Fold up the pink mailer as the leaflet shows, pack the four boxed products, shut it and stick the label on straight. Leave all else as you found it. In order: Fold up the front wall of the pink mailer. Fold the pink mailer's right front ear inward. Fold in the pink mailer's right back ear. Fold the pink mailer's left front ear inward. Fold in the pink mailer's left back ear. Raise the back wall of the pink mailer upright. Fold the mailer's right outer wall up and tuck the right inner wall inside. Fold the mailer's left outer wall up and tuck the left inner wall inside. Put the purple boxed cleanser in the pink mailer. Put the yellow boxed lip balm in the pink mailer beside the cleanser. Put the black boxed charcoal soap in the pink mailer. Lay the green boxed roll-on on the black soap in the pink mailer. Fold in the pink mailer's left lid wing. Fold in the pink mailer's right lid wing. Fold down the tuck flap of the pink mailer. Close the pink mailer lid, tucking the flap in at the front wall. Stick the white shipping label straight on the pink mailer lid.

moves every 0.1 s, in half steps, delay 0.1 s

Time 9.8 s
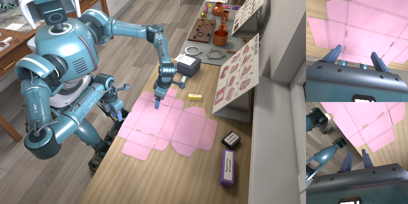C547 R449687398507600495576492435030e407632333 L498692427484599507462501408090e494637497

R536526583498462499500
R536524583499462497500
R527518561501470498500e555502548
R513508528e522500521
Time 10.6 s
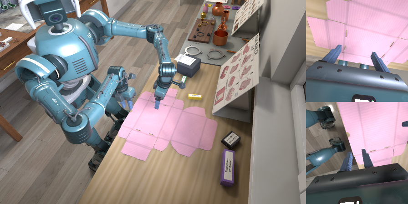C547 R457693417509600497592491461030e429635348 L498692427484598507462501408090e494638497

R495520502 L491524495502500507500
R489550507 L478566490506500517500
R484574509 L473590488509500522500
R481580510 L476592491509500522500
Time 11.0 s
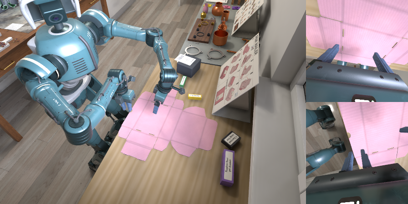C547 R456699418509600497592491461024e429638348 L496701425476597510462500408104e493641494

R486570508 L481576495506500513500
R495558502 L482564498
R508540496 L485542499
R522518491 L489536502
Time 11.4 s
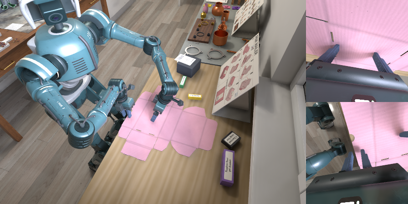C547 R454713419509600496592490462024e428647350 L493712424469594513462500408102e490650489

R526504488 L489536502501498503500
R522496491
R521488490
R520478492
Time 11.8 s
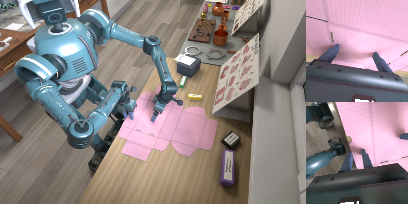C547 R456715418507600497592493462028e428648350 L493712424470595512462499407103e490650489

R521470490
R510466495
R513462494
R518460492
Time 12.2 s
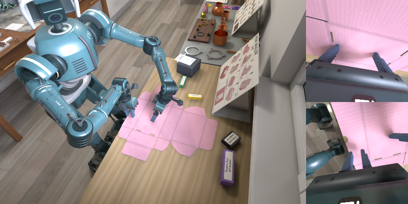C547 R459708417509600497592491461024e428645349 L493712424470594512462500407103e490650489

R518470492
R510486495
hold
hold
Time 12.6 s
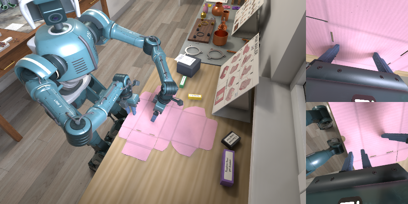C547 R461703416509600496592490461024e428641349 L493712424470594512462500407103e490650489

hold
hold
R503502499
R505504498
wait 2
R497502501
R474508507499498502500
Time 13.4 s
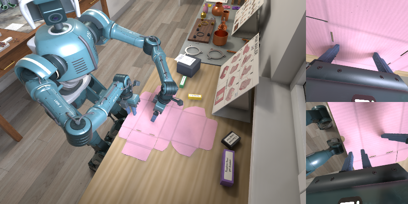C547 R462703416509600496592490461024e428642349 L493712424470594512462500407103e490650489

R452518514501496504500
R459536513
R483550505e497522503
R498550499
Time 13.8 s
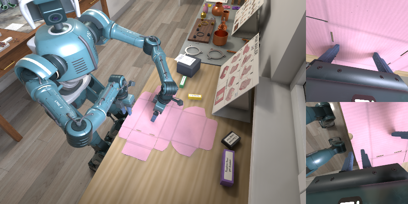C547 R454707418508600497593492463024e428644349 L493712424470595512462500407103e490650489

R505536498
R512520496
R520508492
R522502491
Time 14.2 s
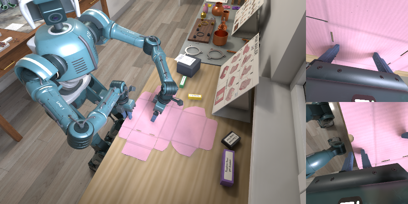C547 R454714418507600497593492463024e428648350 L493712424470594512462500407103e490650489

R525500490
hold
R522500491499502496500
hold
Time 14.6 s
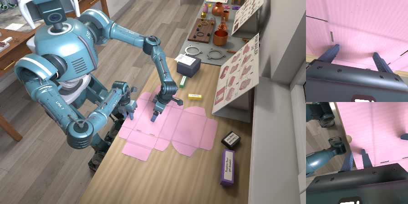C547 R456715418505600497593494464027e428647350 L493712424470595512462500407103e490650489

R520500492499502496507
hold
hold
R508500496498502493500
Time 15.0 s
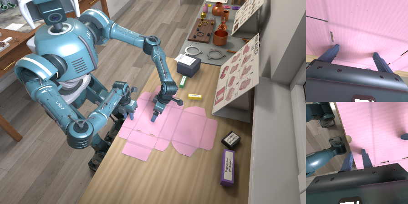C547 R456715418505600498593495463028e427647350 L493712424470595512463500407103e490650489

R497500501497502490500
R494504504
R495510502
hold
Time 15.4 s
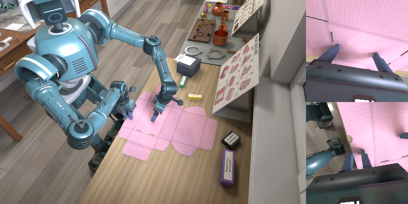C547 R455715418509600496592490463024e427648350 L493712424470595512463500407103e490650489

R498508499
hold
hold
R510508495
R521506490
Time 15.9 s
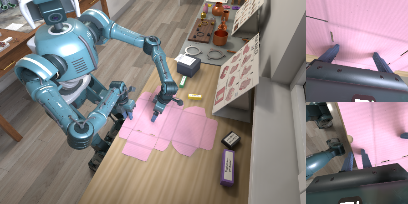C547 R455715418510599496592489463025e427648350 L493712424470595512463500407103e490650489

R526504488
R526502488
R524494487
R525482490
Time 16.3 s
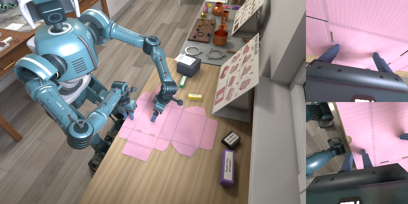C547 R456715418507600497593492463028e427648350 L493712424470595511463499407103e490650489

R524470492 L485536505502502505500
R527462491498500493506
R535458487
R537460486
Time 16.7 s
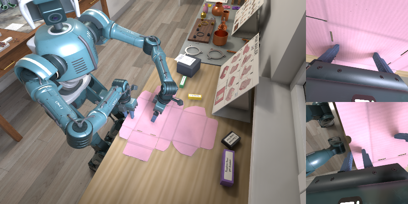C547 R457710417506600497593493464029e428645349 L493712424470595511463499407103e490650489

R517476494 L487536506
hold
hold
hold
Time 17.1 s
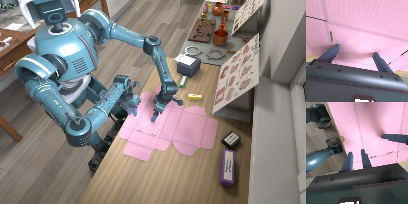C547 R462704415509599496592490463025e428642348 L493712424470595512463499407103e490650489

R490504505504526495476e495504496
R477504511509550488500e489512494
R469506514510560484500e489520496 L483536506
R471506515507560486500 L478536509
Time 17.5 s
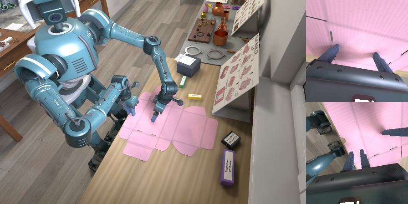C547 R460704416513599497584487448015e427643348 L493712424470595512463499407103e490650489

R471506515507562486500 L472536511
R471504515510562484500 L470536512
R470504512510562484500 L470536512
R470506512508562484500 L469536514e499512508
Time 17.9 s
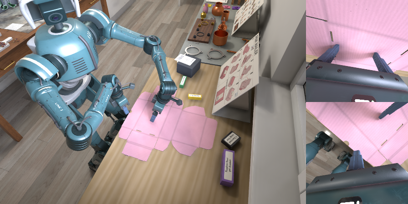C547 R453705420523597495552484416000e426649349 L492712424471595511463499407103e490650490

R472510511508562484500 L469536514e498516506
R477516511510560484500 L469536514e497518508
R484530509513558481500
R489542507514558480500
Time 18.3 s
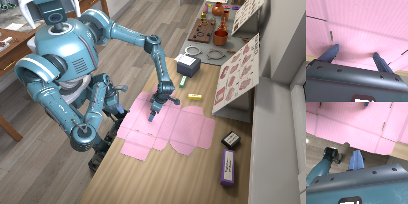C547 R447707422531594490509486401000e426658353 L489712425471595511462500407104e491650491

R497554503515556478500
R502556501512550479500e473550516
R502538501507530486500
R502516501
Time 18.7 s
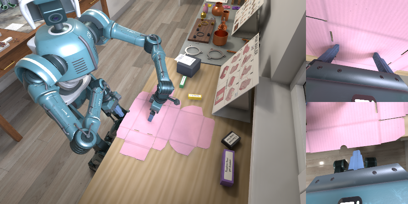C547 R446717423541590484469498405000e421670357 L489713425471595511462500407104e491650492

hold
hold
R523500489
R543496482502500501500
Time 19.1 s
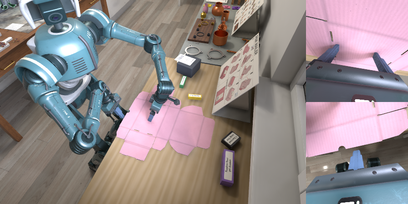C547 R446719423542589484464500407000e420672357 L489713425471595511462500407104e491649492

R536486483501500503500
R522472491501500503500
R521464495503502510500 L481536510
R525458496507502515500
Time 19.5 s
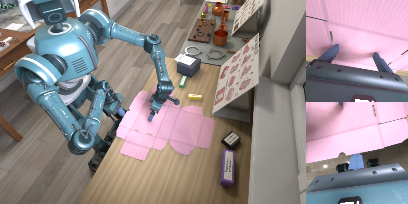C547 R450717421540591485465500406000e420669355 L489713425471595511463499407103e491650492

R529458496510500521500e515466488 L485536507504500508500
R532460495513498522500 L487536506504498508500
R538460490518498521500 L490536503502496505500
R542462485524498522500 L494536500
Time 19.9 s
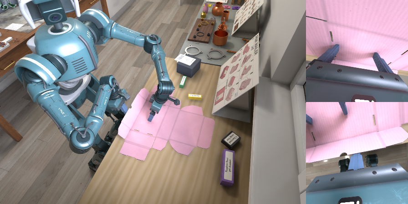C547 R454708421527596491465501406000e423663353 L489712425470595512463500407103e490650491

R548472475527496512500
R552486462529496502500
R552504451528496493500
R549518448526496488500 L493536502501496503500
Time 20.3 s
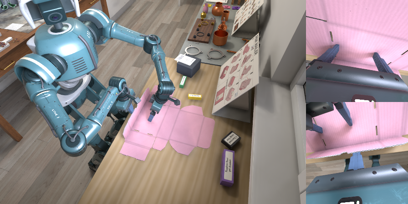C547 R463703416517598509466515407000e417659346 L489712425469594512463500407103e490650491

R541534451517498487500
R535544457510500489500
R522534470
hold
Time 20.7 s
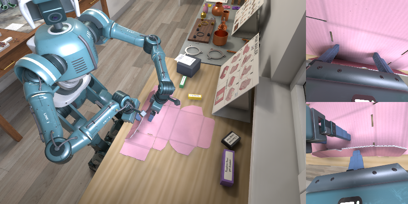C547 R470706409523594523470530409000e406660340 L489712425469594512463500407103e490650490

hold
hold
hold
R505520481
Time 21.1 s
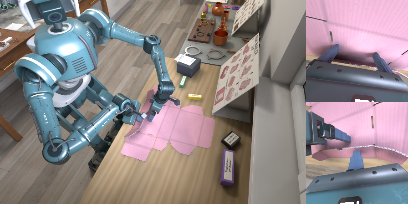C547 R471707408526593526472533410000e405661340 L489712424469594511464499407103e490650490

hold
hold
hold
hold
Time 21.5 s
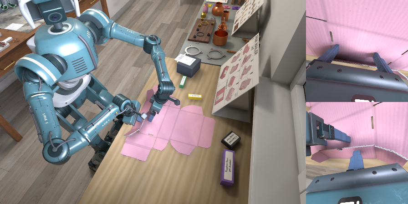C547 R472708408526593526472533410000e405661340 L489712424469594511464499407103e490650490

hold
hold
R509524482497500503500
R508528479496498505500
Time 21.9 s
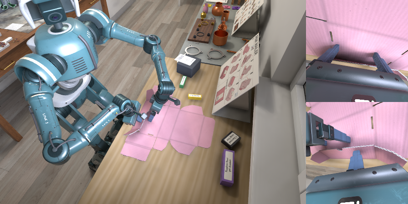C547 R472708408526593526472533410000e405661340 L489712424469594511464500407103e490650490

R476508472498498510500
R437490462498502516500
R405498457499502519500
R399512463503500516500
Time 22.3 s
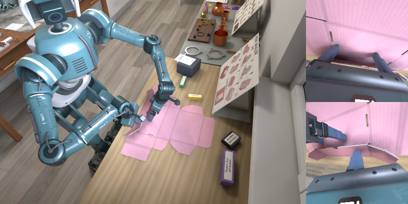C547 R466707404521594527472532410000e401659337 L489712424469594512464500407103e490650490

R411530459503500514500
R434532454504500512500
R491522454503500510500e474482488
R548510456
